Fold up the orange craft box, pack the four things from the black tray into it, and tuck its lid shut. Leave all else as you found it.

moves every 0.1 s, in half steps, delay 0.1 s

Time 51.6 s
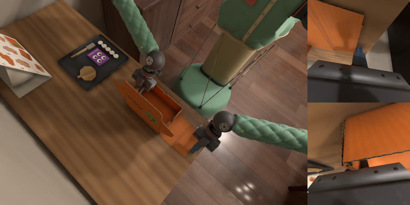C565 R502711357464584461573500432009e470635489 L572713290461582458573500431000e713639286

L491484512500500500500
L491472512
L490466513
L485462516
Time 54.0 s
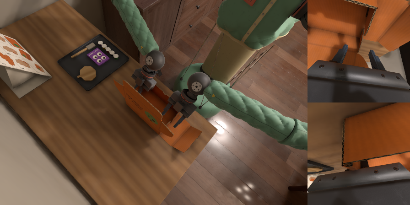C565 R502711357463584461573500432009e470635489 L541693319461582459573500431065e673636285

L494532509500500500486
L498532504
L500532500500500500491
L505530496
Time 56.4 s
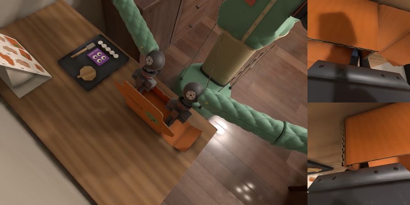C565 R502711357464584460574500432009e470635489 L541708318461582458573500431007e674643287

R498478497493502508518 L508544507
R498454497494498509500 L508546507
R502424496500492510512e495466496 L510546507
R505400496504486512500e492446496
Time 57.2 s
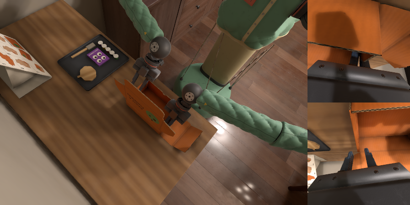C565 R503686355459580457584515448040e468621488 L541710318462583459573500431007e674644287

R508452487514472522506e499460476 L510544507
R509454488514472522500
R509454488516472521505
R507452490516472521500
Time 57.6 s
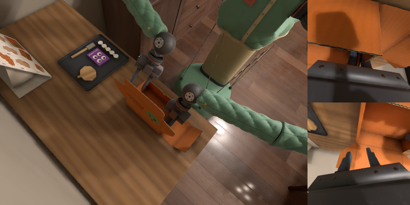C565 R504677353455578457589533468051e468612485 L541710318462583459572499431013e674644287

R509454488516470521506
R509456488514470519500
R509452488514470519505e504458485
R509454488516472521500
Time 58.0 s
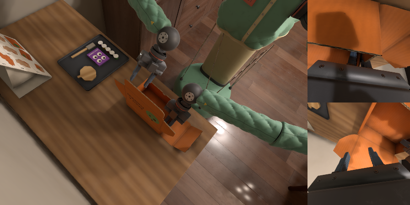C565 R505667351454576455587548492062e469604482 L541710318462583459572499431013e674644287

R509454488516472521505 L510544507
R509454488516472521500
R507454490514472519506
R508452487513470520500
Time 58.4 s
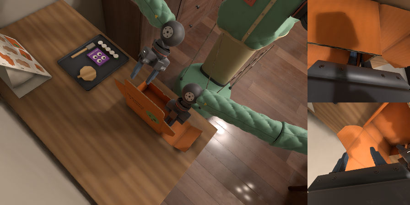C565 R507658348452574454579560514073e470596480 L541710318462583459572499431013e674644287

R508454487513470520505e508462487 L510540507498500504487
R505460486516472521500e506460488 L510532507
R499462478516472521504e508464481 L510528507
R492464466516472521500e509470476
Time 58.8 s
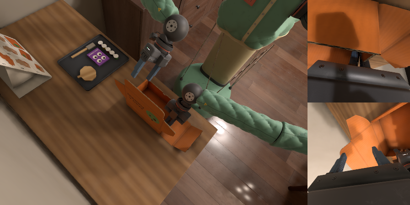C565 R507650345451572451564568536082e471587478 L541710318462583460572499431003e675644287

R486480458512474519503e511480467
R481506454509478516500
R485532464507484510500
R496552485
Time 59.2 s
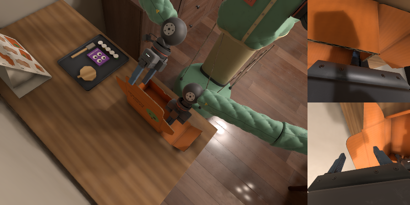C565 R503651336451571449550571551085e472585473 L541710318462583460572500431002e675644287

R507548502501498502500
hold
hold
hold
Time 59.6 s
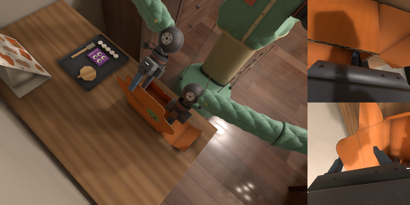C565 R504657337451571449549571551085e472588472 L541710318462583460573500431002e675644287

hold
hold
R500474500 L502510503495500504514
R504448505499502498497e504476502 L498496501495502504520e496500501
R516440525496506495500e502474516 L498494501e496498501
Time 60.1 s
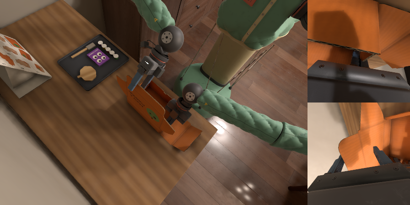C565 R504653337451571449549570551085e472586473 L541710318462583460572500431003e675644287

R529452548494512492494e498486527 L500488500496502505521
R531486562490520487500e493512528 L504462505
R528510561487528482494e489526526 L505430504498500501504
R517532542486530481500 L513412498
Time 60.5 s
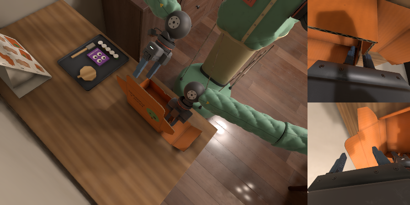C565 R509648347451572450561569539073e471585480 L542703318460582459572500430028e676640286

R505538526484530479495 L525412484500500500510
R498540514486528481500 L550444460e554468489
R498542511487528480494 L572476439500500500510e584476489
R497544510487530480500 L586496428e602486494
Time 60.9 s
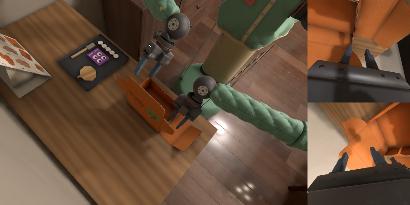C565 R509657351452574453577561518062e470594482 L550690311460582459572500430048e687632283

R496542511486530481495 L586498428500500500510e602490499
R494542512484530479500 L585498427e600488503
R494542512484528479495 L582502429500500500508e593494508
R493544510486528481500 L577516433e586500511
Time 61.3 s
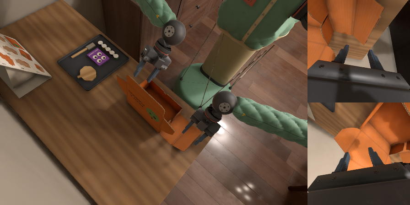C565 R508665353453576455586550494052e468602484 L567691296460582459572500430066e709629284

R493546510486530481494 L572532439e577504513
R493542510486528481500 L549542459
R494542512484528479495 L529544476
R492542513484528479500 L511530492
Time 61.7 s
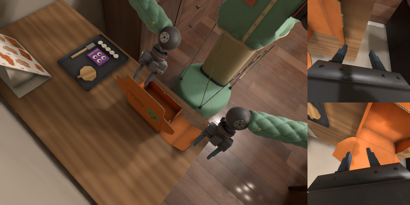C565 R506675355455578457589536471041e468611486 L578699286460582459572500430066e722631286

R492542513486530481495
R494542512486530481500e499538508
R494544512484530479495e502538506 L501498504
R494544512484528479500
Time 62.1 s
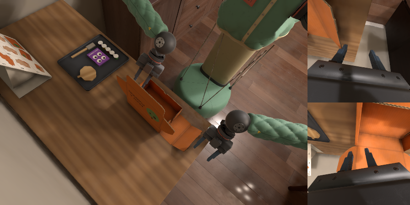C565 R505684357457580458584519450031e468619489 L579700286460582459572500430066e723631286

R496546511486528481500
R494562509487528482500
R493574508489524486496e506554501
R496572508493516490500e506544495
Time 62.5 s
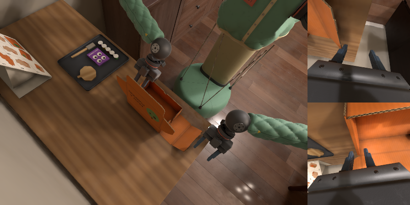C565 R504697359460582459574503433027e469629492 L579700286460582459572500430066e723631286

R499558506496508495500e506532491
R501546502
R501538502499500498486
R501532502
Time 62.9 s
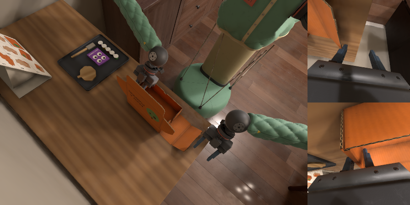C565 R503708359460582459572500430013e469634491 L579700286460582459572500430066e723631286

R501522502500500500488
R501516502
R501522502
R501524502
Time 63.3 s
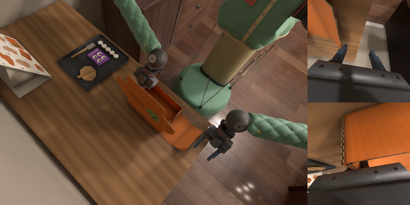C565 R503710359460582459572500430009e470635491 L579700286460582459572500430066e723631286

hold
hold
hold
L498508504
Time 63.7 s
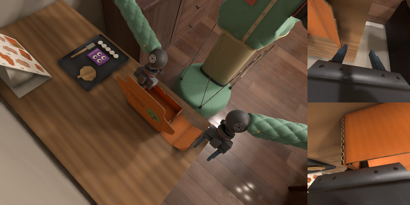C565 R503710359460582459572500430009e470636491 L579700286460582459572500430066e722632286

L497520510
L492526513
L488518514
L485504516
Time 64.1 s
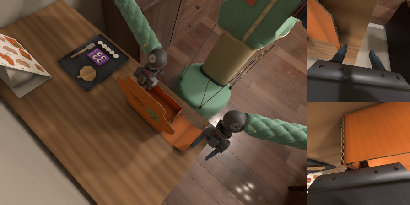C565 R503710359460582459572500430009e470636491 L577705288460582459572500430066e720634286

L483490518
L480478520e468494494
L476476525
L468476531500500500500
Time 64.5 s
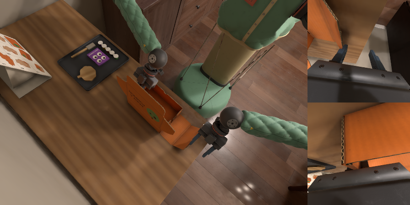C565 R503710359460582459572500430009e470636491 L574702291460582459572500431065e716634285

L465480536
L463480537
L460478540e441500494
L457470542e440492493
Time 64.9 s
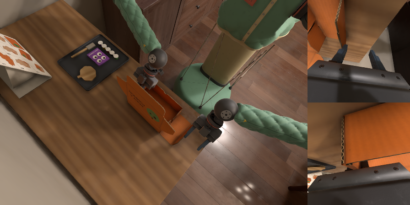C565 R503710359460582459572500430009e470636491 L567698298460582459572500431066e707634284

L455462546
L451460549
L450462550
L450468550
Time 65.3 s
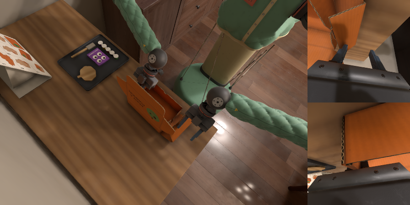C565 R503710359460582459572500430009e470636491 L557691308460582459572500431066e694633283

L453478547e430500503
L455492543e435502503
L460500540e438508507
L465512536e446516508
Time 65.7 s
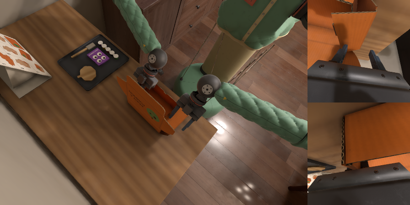C565 R503710359461582459572500430009e470636491 L547689317460582459572500431066e681633284

L471518532
L478522524
L483526518500500500494
L490530513
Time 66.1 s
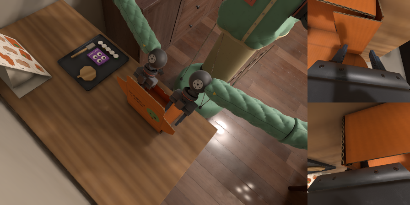C565 R503710359461582459572500431009e470636491 L542693322460582458572500431065e674637285

L494532509500500500486
L498532504
L500532500500500500491e495516504
L503532498e497510502
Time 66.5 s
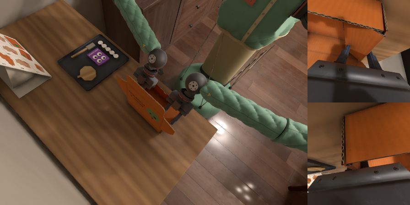C565 R503710359461583459572500431009e470636491 L541700323460582458572500431042e673640286

L505532496500500500490e504516502
L506530495e505518504
R500522500 L506530498500502500490
L506522495500500500490
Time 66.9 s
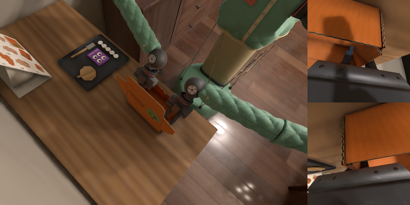C565 R503710359461583460572500431009e470635491 L542706322460582458572500431027e674642287

L506522495502500499490
L506520495502500499490
L505514496502500499489
hold
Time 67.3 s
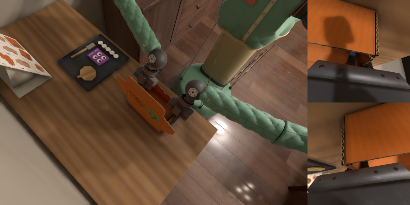C565 R503710359461583459572500431009e470636491 L544708321461582458572500431012e676644287

hold
hold
L500506503500500500500
hold
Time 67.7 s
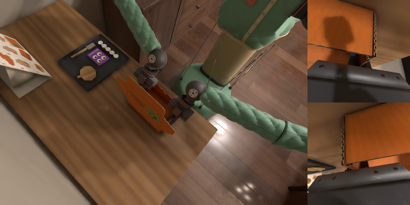C565 R503710359461583460572500431009e470636491 L544708320460582458572500431011e676644287

hold
hold
hold
hold
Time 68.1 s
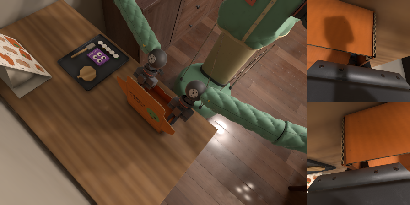C565 R503710359461583460572500431009e470636491 L544708320460582458572500431010e676644287

hold
hold
hold
hold
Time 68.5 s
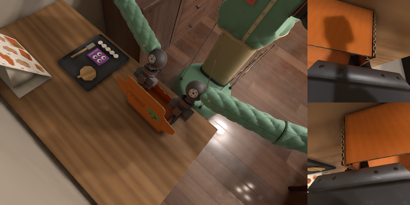C565 R503710359461583460572500431009e470636491 L544708320460582458572500431010e676644287

L498514504
R500520500498500501510 L498522504
R503510500498500501503 L498528504
R504496499497500502518 L498534504
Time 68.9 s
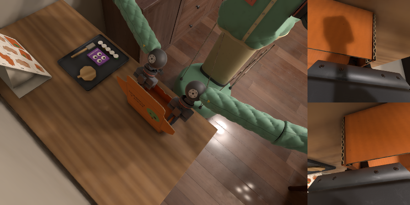C565 R504710359461583460572500431020e470636491 L544709320461582459572500431010e676644287

R504470499498498504500e498488494 L497536502
R506442498500494507513e494468495 L498536501
R505410496503488510500e494454492
R505400496507482512505e494448495 L497534500
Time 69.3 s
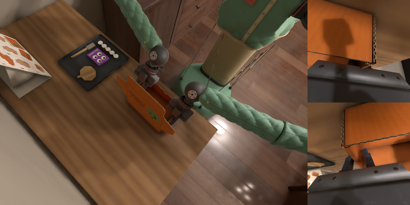C565 R504700359460582459575503434029e469630491 L544711321463584460572500431011e676645287

R505410494509478516500e494446489
R506430491512474519506 L496532498495500506503
R507446490514472519500 L496534498
R506452488514472519505
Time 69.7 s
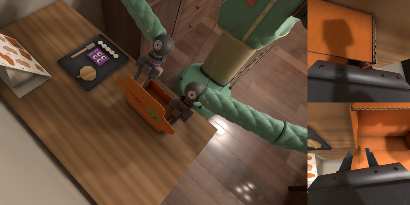C565 R505685357458580458584518449040e468620489 L544711321463584462572501431014e676645287

R506452488516472521500 L496532498
R507456490516472521505
R507454490514470519500e502458479 Le495524506
R507454490514470519506e503458480
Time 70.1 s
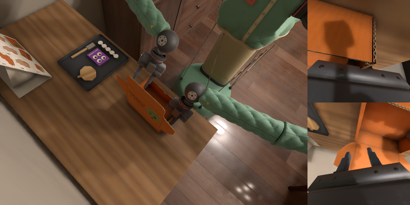C565 R507675355455578457589535470050e468611485 L544711321463585463572501430014e676645287

R507454490514472519500e503458480
R507454490516472521505
R507454490516472521500
R507456490516470521506
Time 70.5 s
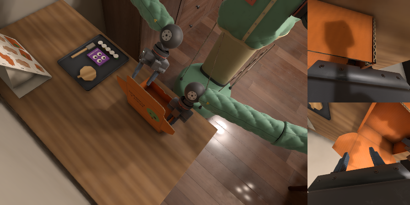C565 R508666353453576456587550493061e469602482 L544711321463585463572501430014e676645287

R507456490514470519500
R504454489513472520505
R504454489513472520500e508458487
R507454490516472521505 L496530495488498507486
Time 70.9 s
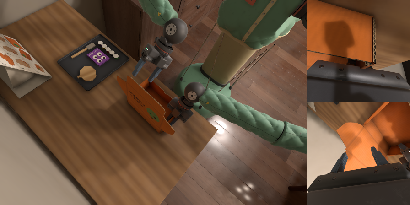C565 R509657350451574453577561516072e470594481 L544711321463585463572501430014e676645287

R506458488516472521500 L496522495
R502460483516470521505 L496516495
R494464472514470519500 L495516496490498507500
R489468461514472519500
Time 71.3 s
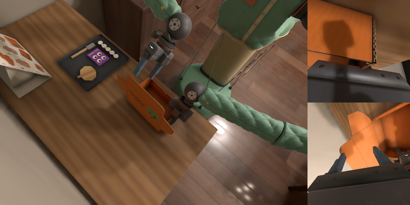C565 R509649346451572451562568538082e471586479 L544711321463585462572500430010e676645287

R482492456512476516500
R481518457510480513500e507500465
R489544478504490509500e501516472 Le492510503
R502552496501496504503e499526478
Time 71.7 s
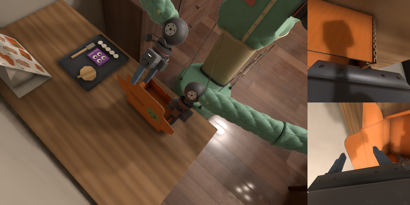C565 R505652338451571449549571551082e472585474 L544711321463585462572500430009e676644287

R506536505
hold
R501506502
L498516497
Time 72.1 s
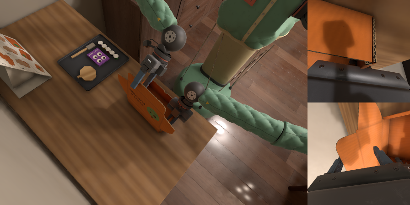C565 R506657339451570449549571550086e472587473 L544711321463585462572500430009e676644287

hold
hold
hold
hold
hold
